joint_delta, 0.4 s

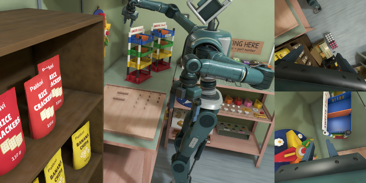R joints 122 28 -110 64 -99 102 126, 600 -316 1300, 25 -52 -82, -94 6 -33, 39. L joints 90 136 -79 120 -84 99 -143, 120 558 1113, 1 0 -100, -79 61 -1, 110. Torso joints 491. Base. Camera 143 1417 1580, 18 -89 -42, -97 -23 7

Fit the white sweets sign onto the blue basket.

R491446524561460436590522 L500500501500500500500500 B500500500
